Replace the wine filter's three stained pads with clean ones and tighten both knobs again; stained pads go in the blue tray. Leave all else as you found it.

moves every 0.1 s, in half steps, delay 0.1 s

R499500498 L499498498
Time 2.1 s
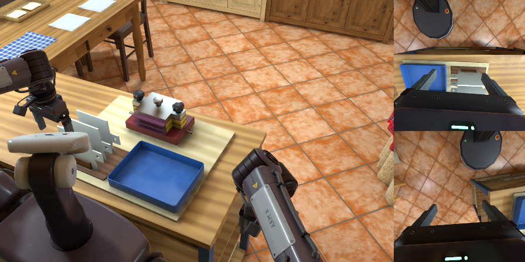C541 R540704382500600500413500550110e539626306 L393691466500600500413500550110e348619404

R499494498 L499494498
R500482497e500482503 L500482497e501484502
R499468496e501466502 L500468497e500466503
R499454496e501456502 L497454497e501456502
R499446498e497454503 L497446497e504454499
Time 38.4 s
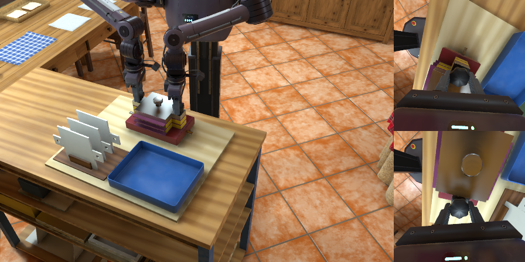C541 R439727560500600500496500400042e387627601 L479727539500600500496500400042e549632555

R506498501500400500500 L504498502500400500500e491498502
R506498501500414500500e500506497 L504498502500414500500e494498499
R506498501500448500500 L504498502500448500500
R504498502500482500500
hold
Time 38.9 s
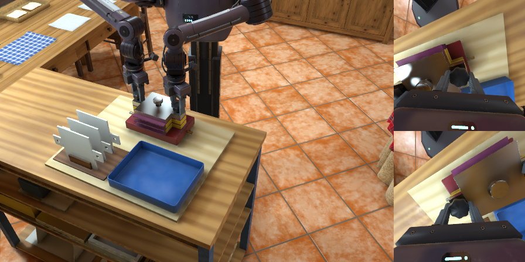C541 R439727560500600500563500423042e387628601 L480727539500600500563500423042e549633555

hold
R506498501500500500512 L504498502500500500512
hold
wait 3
R503498503
hold
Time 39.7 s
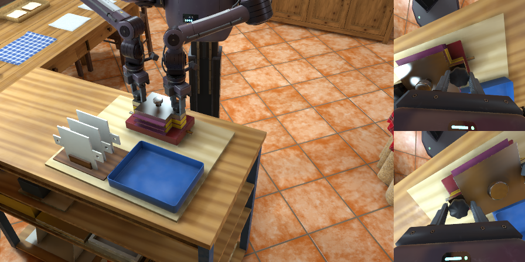C541 R440727560500600500564500423054e387628601 L480727539500600500563500423042e548633555

hold
R501498502500508500500 L503500503501508502500
R501498502500548500500 L501500504500546500500
R503500503498588501500 L501498502500586500500e486478508
R503500503498606501500 L500498503500606500500
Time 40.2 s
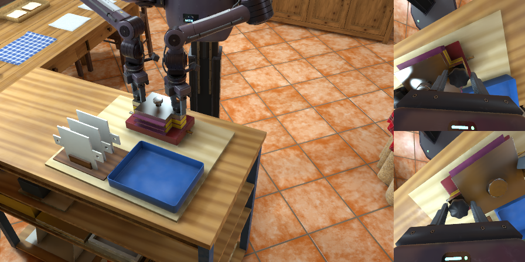C541 R440727560500600500542500409054e386629601 L480727539500600500543500410054e548630556

R503498503500608500500 L503498503500610500500e487470513
R501498502500610500500e499506498 L503498503500610500500
R501498502500610500500 L504498502500608500500
R503498503500608500500 L504498502500608500500e484472515
R504498502500610500500 L501498502500610500500
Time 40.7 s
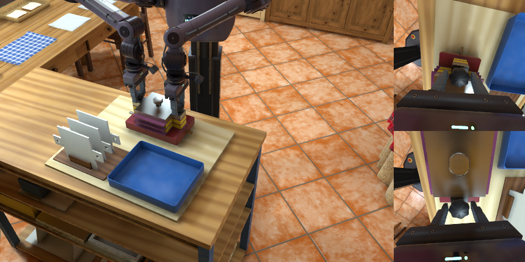C541 R440727560500600500453500412054e386631602 L480727539500600500453500412054e545624559

R503498500498610501500 L501498502501610502500e479470519
R501500502500610500500 L503500503501608502500
R503498503500608500500e499508498 L504498502498608501500
R503498503500608500500 L504498502498608501500e488490510
R503498503500608500500 L503498503500608500500e496502501
